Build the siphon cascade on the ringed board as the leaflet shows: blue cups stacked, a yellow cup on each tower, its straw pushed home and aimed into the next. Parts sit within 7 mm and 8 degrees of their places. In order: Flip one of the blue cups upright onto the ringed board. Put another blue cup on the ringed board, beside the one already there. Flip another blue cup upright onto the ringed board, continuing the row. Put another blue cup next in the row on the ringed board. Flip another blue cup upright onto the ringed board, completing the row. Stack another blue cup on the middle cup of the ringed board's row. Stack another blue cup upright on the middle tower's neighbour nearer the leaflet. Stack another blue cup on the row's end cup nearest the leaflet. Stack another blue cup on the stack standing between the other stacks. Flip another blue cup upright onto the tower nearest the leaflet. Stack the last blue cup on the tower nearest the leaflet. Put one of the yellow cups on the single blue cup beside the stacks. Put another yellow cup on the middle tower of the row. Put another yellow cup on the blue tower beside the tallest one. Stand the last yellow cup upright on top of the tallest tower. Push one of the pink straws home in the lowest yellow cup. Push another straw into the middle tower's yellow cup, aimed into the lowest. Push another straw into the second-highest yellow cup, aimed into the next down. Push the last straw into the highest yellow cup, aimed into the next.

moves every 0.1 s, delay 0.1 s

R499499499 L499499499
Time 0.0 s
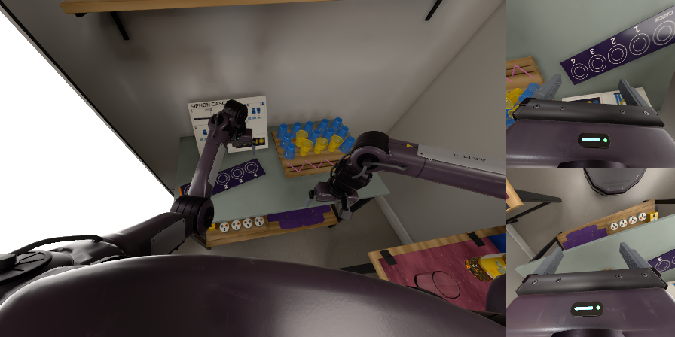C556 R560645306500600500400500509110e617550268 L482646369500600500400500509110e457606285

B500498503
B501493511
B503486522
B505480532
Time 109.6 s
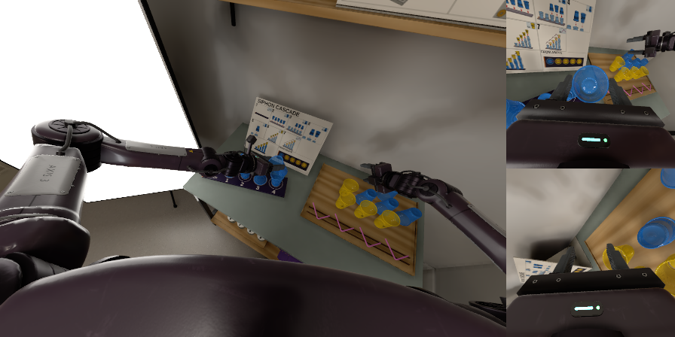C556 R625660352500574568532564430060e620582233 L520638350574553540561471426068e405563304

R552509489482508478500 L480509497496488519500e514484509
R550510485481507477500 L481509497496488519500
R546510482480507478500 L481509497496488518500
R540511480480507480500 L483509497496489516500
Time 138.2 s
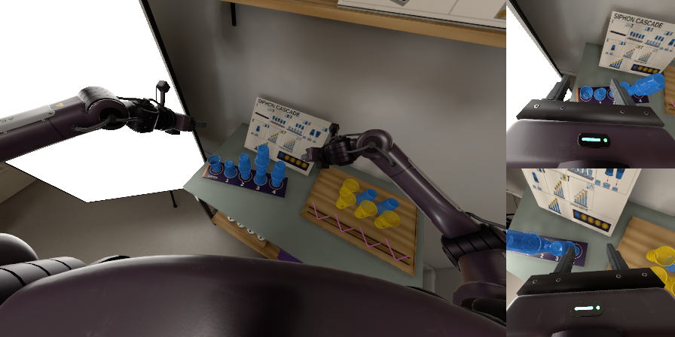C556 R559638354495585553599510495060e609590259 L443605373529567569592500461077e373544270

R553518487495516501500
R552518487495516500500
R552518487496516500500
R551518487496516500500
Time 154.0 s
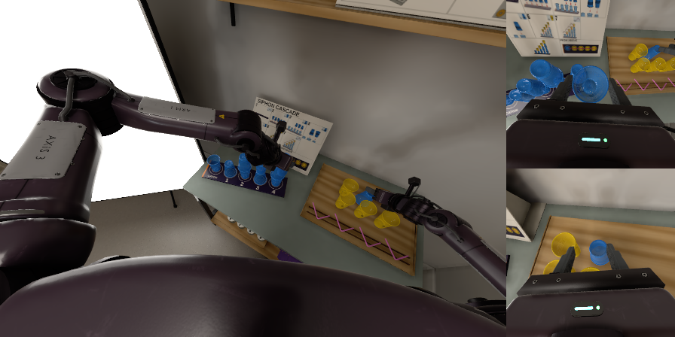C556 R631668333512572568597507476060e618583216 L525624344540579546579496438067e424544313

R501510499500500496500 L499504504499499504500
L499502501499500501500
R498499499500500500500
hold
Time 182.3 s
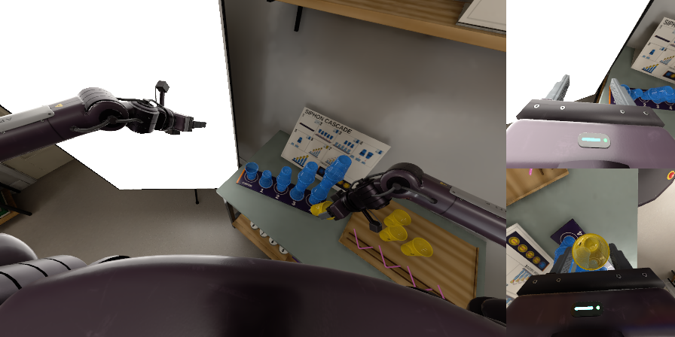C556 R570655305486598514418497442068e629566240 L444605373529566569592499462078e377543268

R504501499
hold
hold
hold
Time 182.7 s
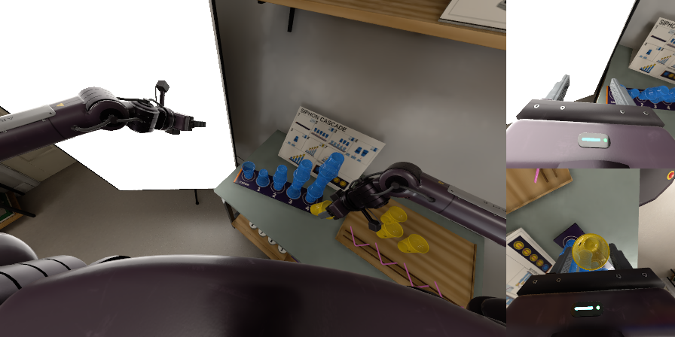C555 R567656307485598514418496442068e624567243 L442604374528566570593500462078e371543271

hold
hold
hold
hold
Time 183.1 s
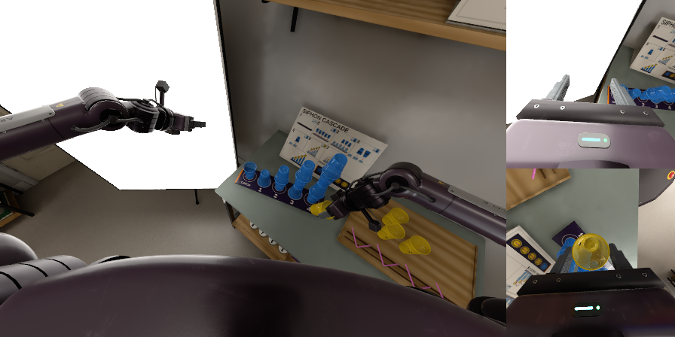C556 R568655306485598514418496442068e625566243 L442605374529566570592500462078e373543270

R494503500
R485506500
R475511499
R466515500
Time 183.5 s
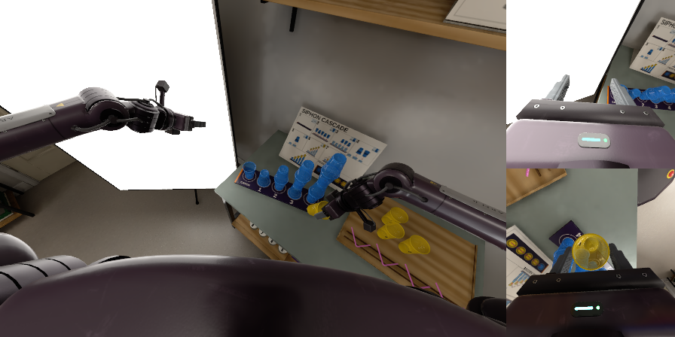C556 R564657306485598514418496442068e624568245 L442605374529566570593500462078e373543270

R460518504501496499500
R456518509502491498500
R455517514503485497500
R456516519504481496500
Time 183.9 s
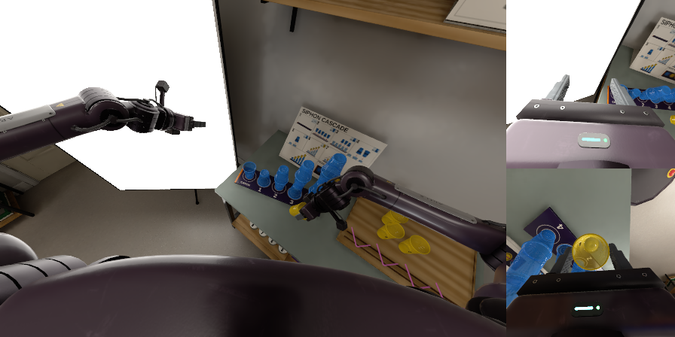C556 R545666310486598514424499435068e616580256 L442605374529566570593500462078e373543270

R458515522505479495500e465517537
R459514524505476495500
R460511526505474495500
R461510527505472494500
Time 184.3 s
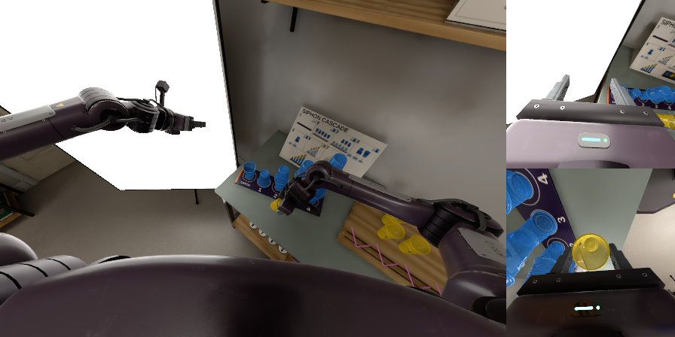C556 R527673320488598516451508413068e602588271 L442605374529566570593500462078e373543270

R465506529505468492500
R469500530506464491500
R475493529506462491500
R482487527506461491500
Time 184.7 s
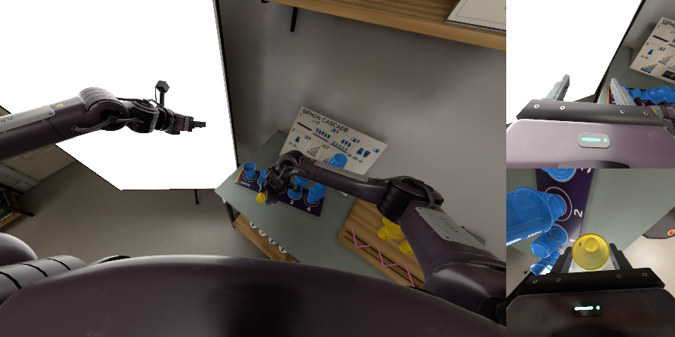C556 R512675333491598518502519402068e584589285 L442605374529566570593500462078e373543269

R491480524505460490500e479474523
R497476522505459489500
R502471521505459489500
R506469519504460489500
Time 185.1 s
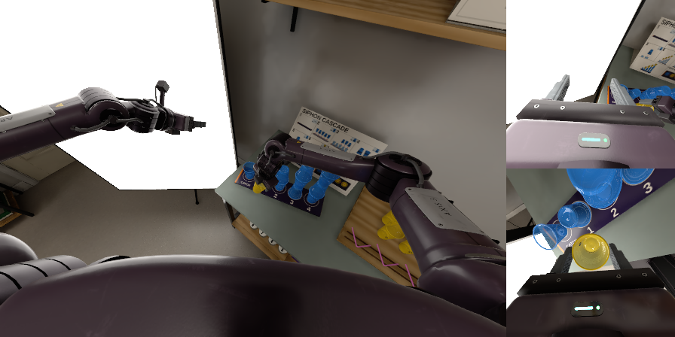C556 R508666344495598521561520424068e575578295 L443605374529566570593500462078e373543269

R509467518503460488500
R509468517503461488500
R508470516503464489500
R507475515502469491500
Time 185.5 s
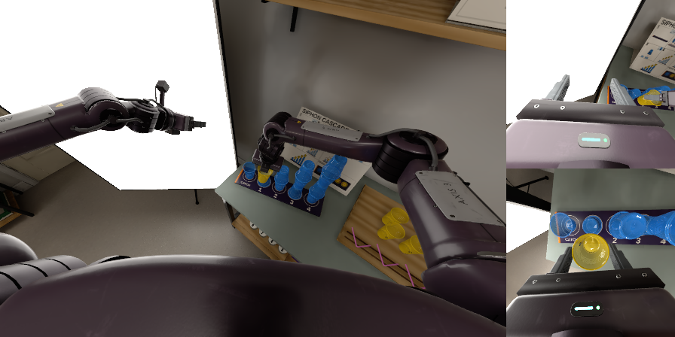C556 R511652353499597524596508473068e573565299 L443605374529566570593500462078e373543269

R505487511501480494500
R503498507500490497500
R502502503
hold
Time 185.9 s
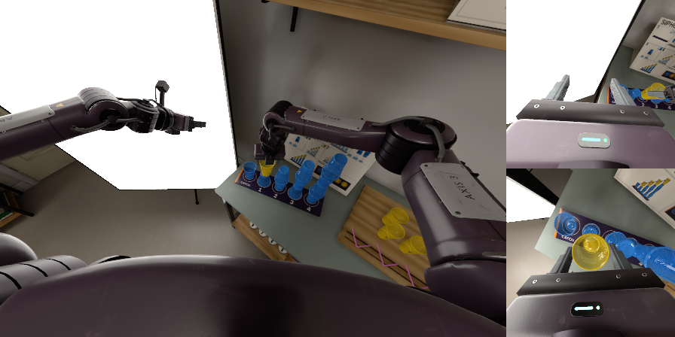C556 R513648358500597524600500500068e572559301 L443605374529566570593500462078e373543269

R501499498501500500500
hold
hold
R500503503
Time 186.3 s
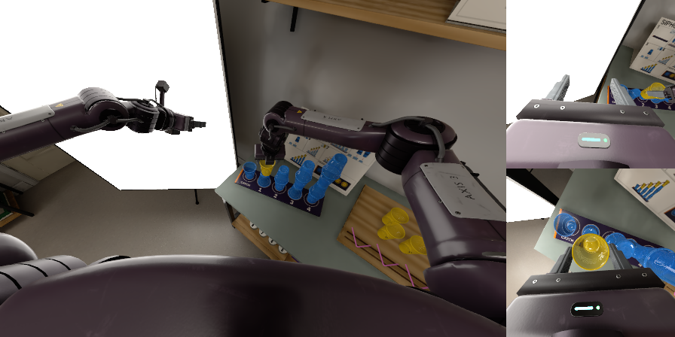C556 R513648358500597525600500500068e572559301 L443605374529566570593500462078e373543269

R500508507
R500512510
R500514512
R500514508
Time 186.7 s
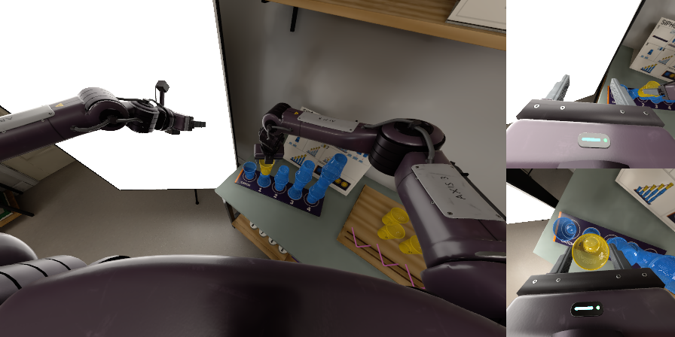C556 R512652362500597525600500500068e569561301 L443605374529566570593500462078e373543269

R501512503500500500500
R500508500
R501506499
hold
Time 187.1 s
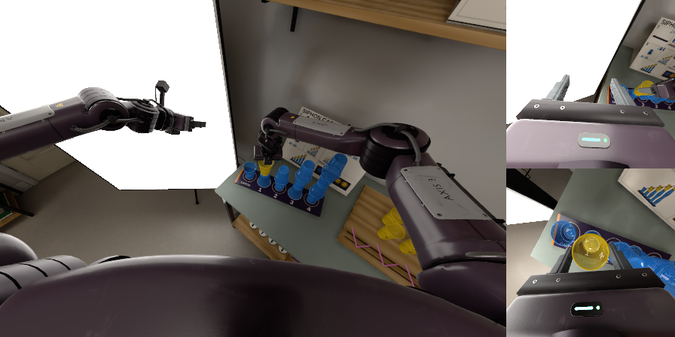C556 R512657364500597525600500500068e566563301 L443605374529566570593500462078e373543269

R501501499500500500510
hold
R501500498
hold
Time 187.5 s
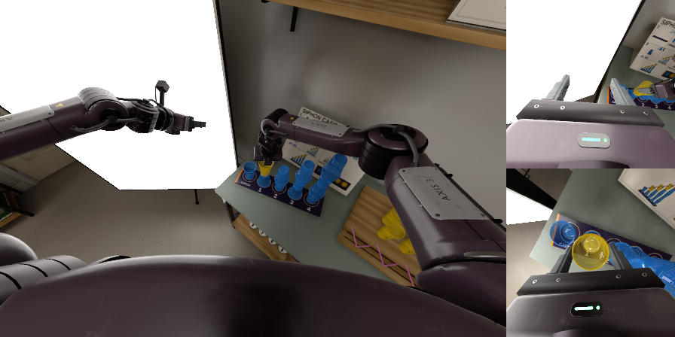C556 R512658364500597525600500500068e565564301 L443605374529566570593500462078e373543269

hold
hold
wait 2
R501497499
R501493498
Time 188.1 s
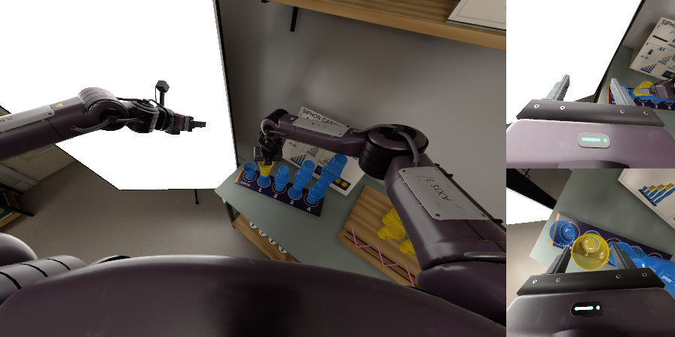C556 R512658364500597525600500500078e566564301 L443605374529566570593500462078e373543269

R501485497
R503480493500498501500
R506483479500494501500
R510490464501490502500e535493492
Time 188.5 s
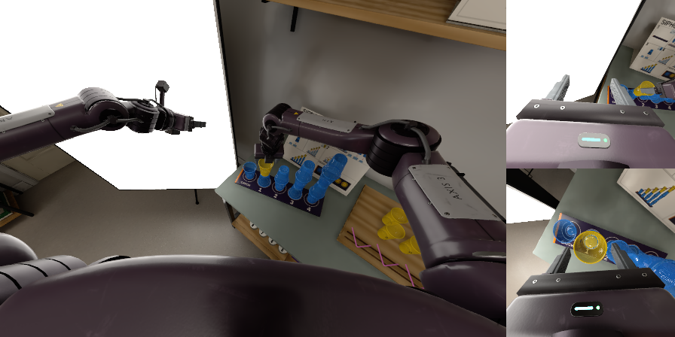C556 R513651361499597525600501502078e569561301 L443605374529566570592500462078e374543269

R512495456501488502500e540494488
R514497453501487502500e539496485
R518499453501487502500
R524502455502487502500
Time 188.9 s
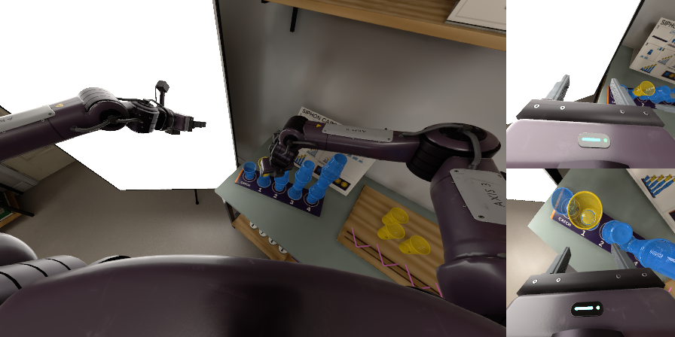C556 R518650343491596526598503521078e585559296 L443605374529566570592500462078e373543269

R531505458502489502500
R537506463501491502500
R542507468501492502500
R544508472501493502500
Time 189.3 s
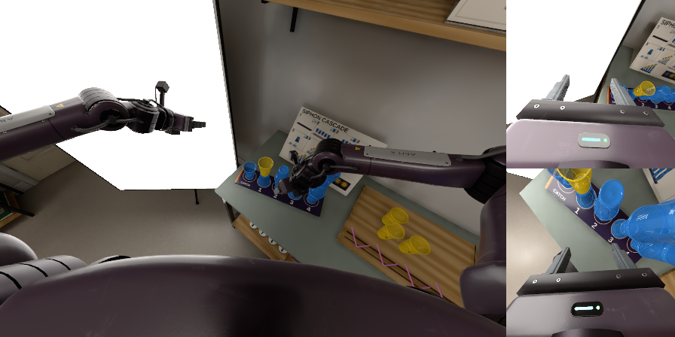C556 R532652326484595527593505536078e605558283 L442605374529566570592500462078e373543270

R545510474501493501500
R546511476501494501500
R548511479501495501500
R549511480501496501500
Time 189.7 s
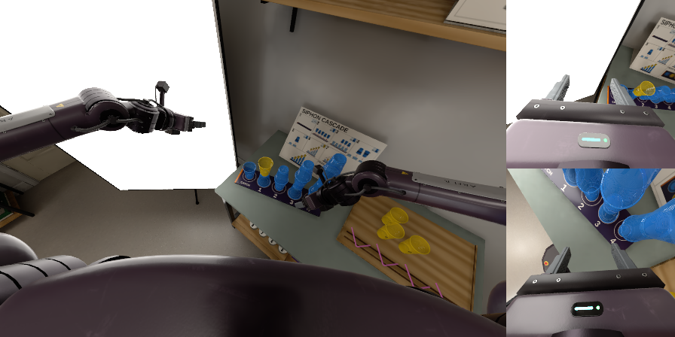C556 R552656315480594527589506545078e621558261 L442605374529566570592500462078e373543270

R549511481501496501500
R550511482501496501500
R550511483501496500500
R550511483501496500500
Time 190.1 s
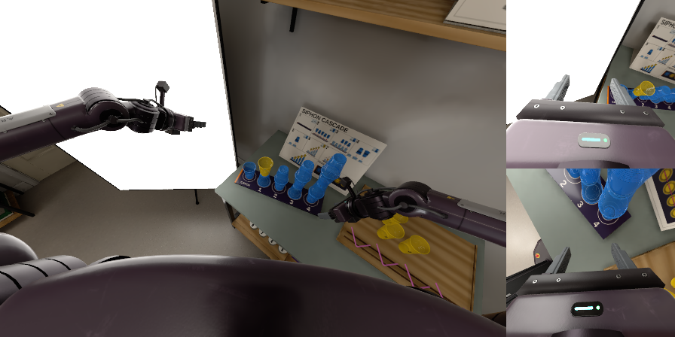C555 R574661307477594527586506551078e627555240 L442605374529566570592500462078e373543270

R550510484501496501500
R549510483501496501500
R549509483502495501500
R550509483502495501500
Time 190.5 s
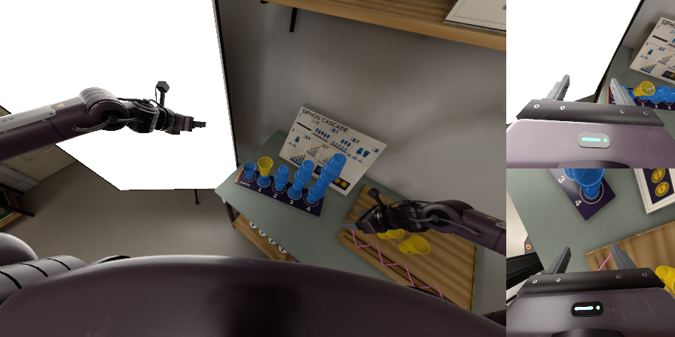C555 R596666300474593527582506556078e628553227 L442605374529566570593500462078e373543270

R550507484502495500500
R549506483502494500500
R550505483502493501500
R550504483502492501500
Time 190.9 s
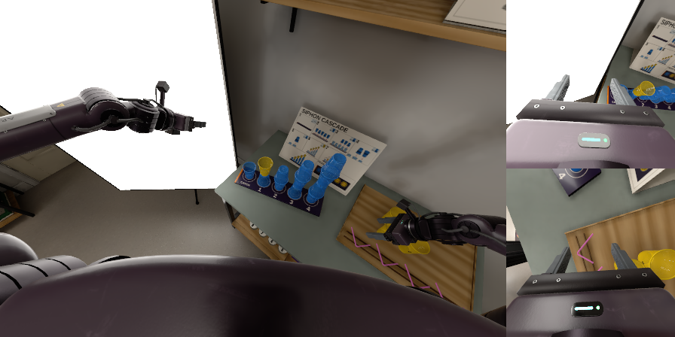C555 R618670293471592527577505564078e628551222 L442605374529566570592500462078e373543270

R549501484503491501500
R548499484504491502500
R548497484504491502500
R546497484504490501500
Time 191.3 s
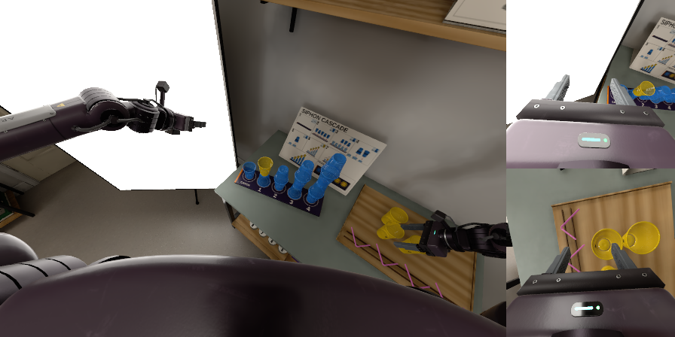C555 R640670286465589527567504574078e628552224 L442605374529566570593500462078e373543270

R541498486504491501500
R534499488504493501500
R520503493502495500500e499508518
R507506496
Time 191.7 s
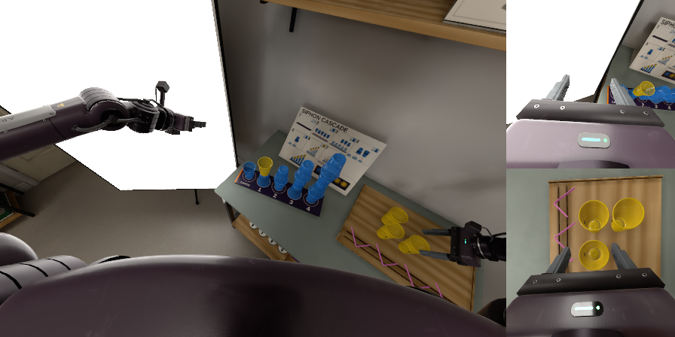C555 R657670280459587528557501582078e627556231 L442605374529566570593500462078e372543270

R501503500
hold
hold
hold
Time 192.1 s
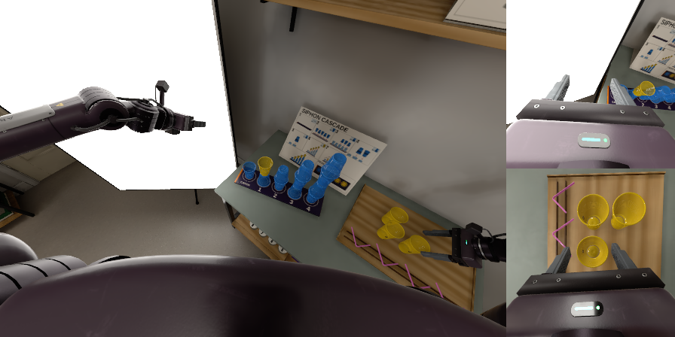C555 R658671280459587527556500583078e627557234 L442604374529566570593500462078e372543270

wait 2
R498498499
hold
R498498500
R498499500
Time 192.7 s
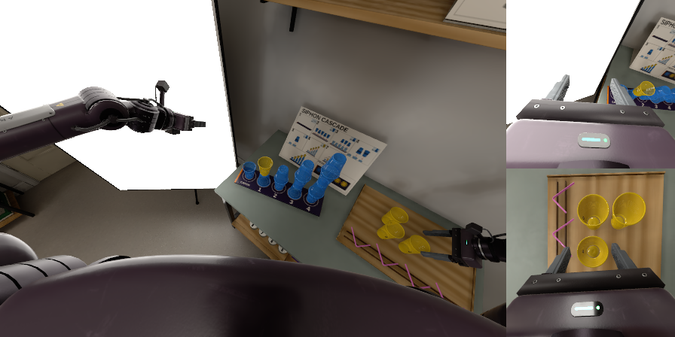C555 R658671280460587527557500582078e627557234 L442605374529566570593500462078e372543270

hold
hold
R499502500
R499506500
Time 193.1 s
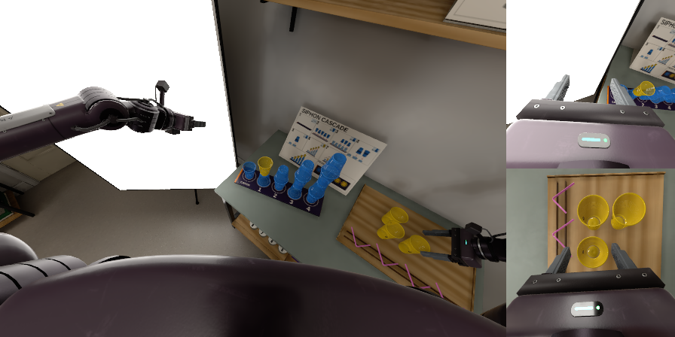C555 R658671280460587527557500583078e627557234 L442605374529566570593500462078e372543270

R499510500501500500500
R499512500
R499512500
R499510500
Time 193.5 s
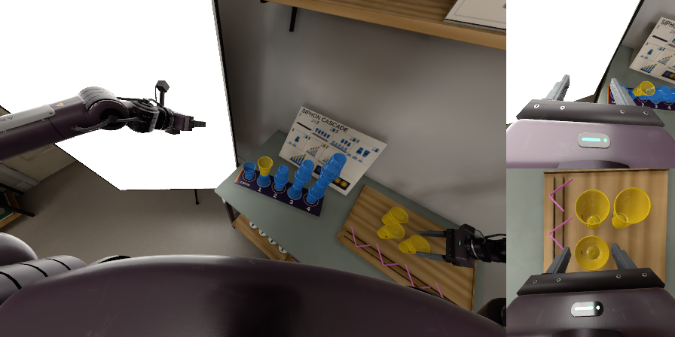C555 R657676281459587528556500583078e627560236 L442605374529566570593500462078e372543270

R498506499
R499502499
R499500499
hold
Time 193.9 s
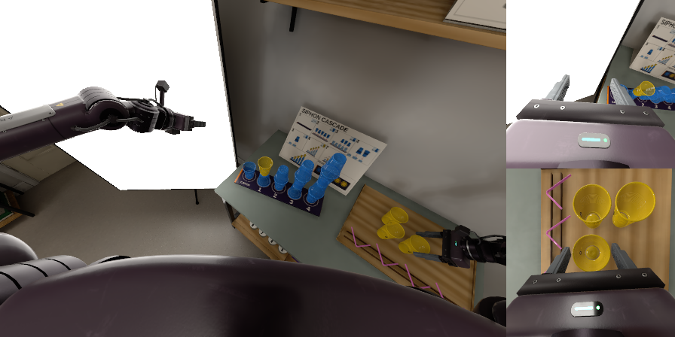C555 R657679281459587528556500583078e626563238 L442604374529566570593500462078e372543270

hold
R500499500500499500497
R499499500500499500496
R499499499
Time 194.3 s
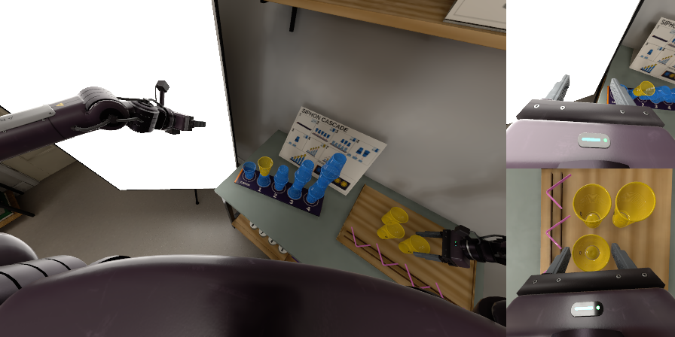C555 R658679281459587528556500583078e626564238 L442604374529566570593500462078e372543270

hold
hold
R498499499500500500497
hold
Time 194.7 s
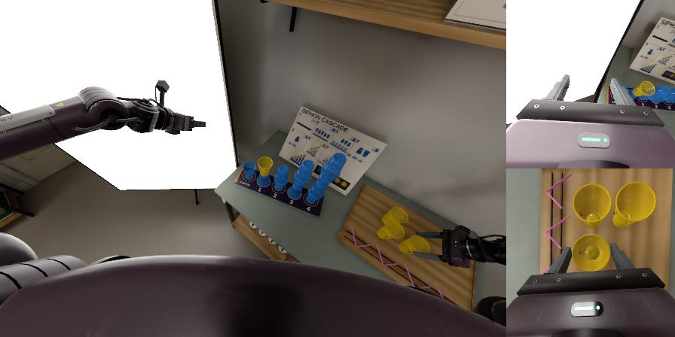C555 R657679281459587527556500583071e626564238 L442604374529566570593500462078e372543270

R499499499500500500497
hold
hold
hold
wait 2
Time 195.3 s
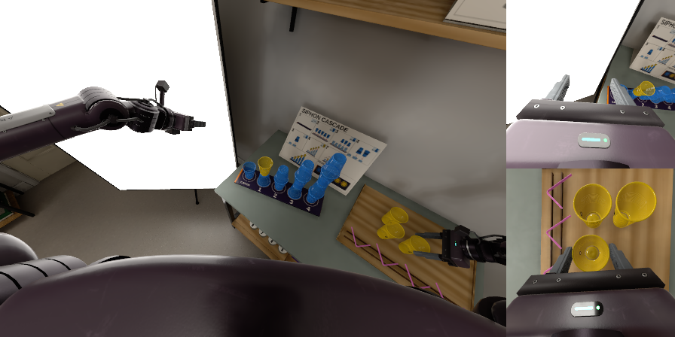C555 R657679281459587527556500583069e626564238 L442604374529566570593500462078e372543270

hold
R499496499
R499492499
R500485500
R499478500500501499500
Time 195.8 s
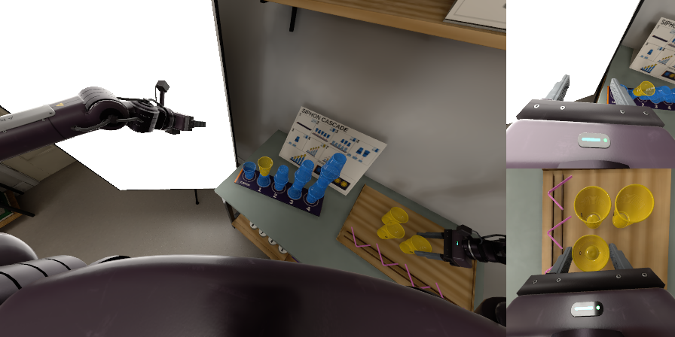C555 R657677281459587527556500583069e626563237 L442605374529566570593500462078e372543270

R499470500499502499500
R497466500498505500500
R493468502494515499500
R488470503489524498500
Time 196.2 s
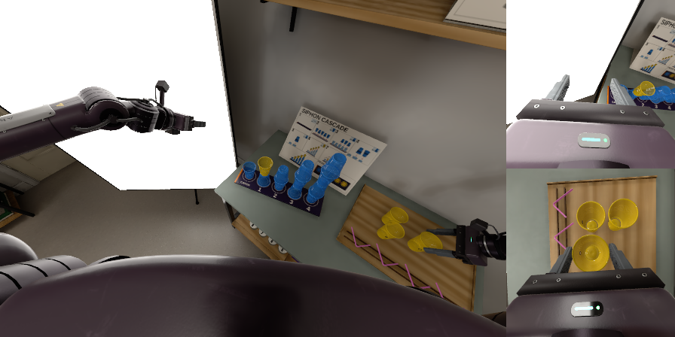C555 R657665281462588528562501578069e628554231 L442605374529566570593500462078e372543270

R480474506488527497500
R472478509490526497500e497494469
R462482512493521497500
R455486514495515498500
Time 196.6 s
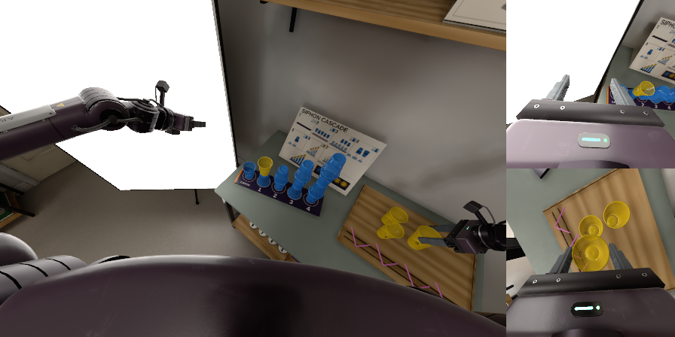C555 R647655285477594526587508548069e626551214 L442605374529566570593500462078e372543271

R452487516497511499500
R450488515498509500500
R450489514498507500500
R449490514499506499500
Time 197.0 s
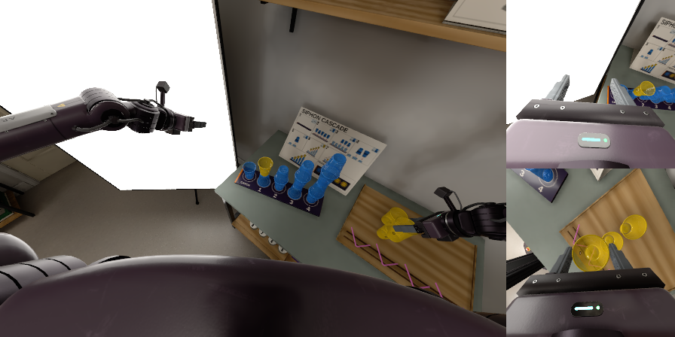C555 R626650292483595525594509532069e625550209 L442605374529566570593500462078e373543270

R448491515499505499500e503503513
R448491515499504500500e504504518
R448491515499503500500
R449491515499503500500
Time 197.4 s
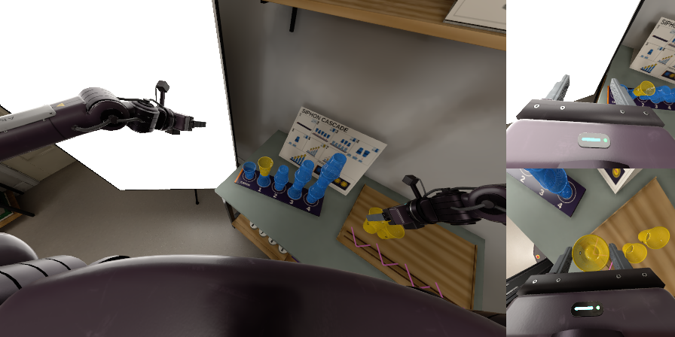C555 R604645299486596524597508525069e627551213 L442605374529566570593500462078e373543270

R449492515500503500500
R449491515500503500500
R449491516499503500500
R450491517499504500500
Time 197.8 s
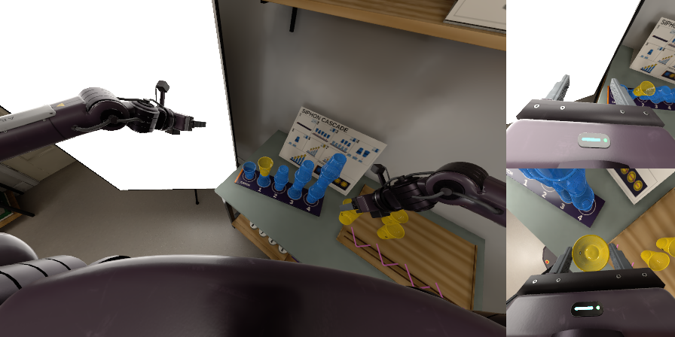C555 R581642306488596524598508520069e628551228 L442605374529566570593500462078e373543270

R451491518499505499500e491496560
R452490519499505499500e484494562 Le501500501
R453489521499506500500e479494562
R455489522499507499500e472494561
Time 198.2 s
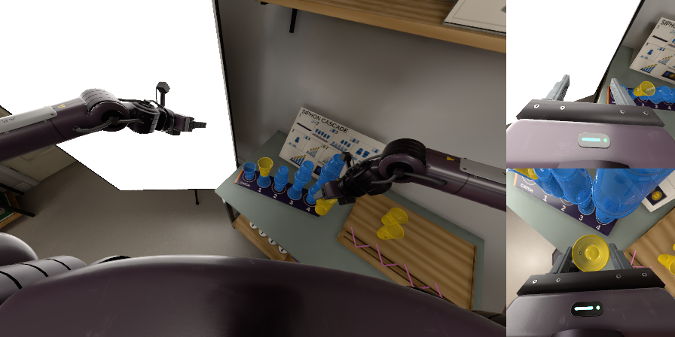C556 R560638315490597523599507513069e624549253 L442605374529566570593500462078e373543270

R457487525499509499500e464489560
R462486529499512498500e461488553
R472484536499516497500e459491546
R480483540499519497500e459485538
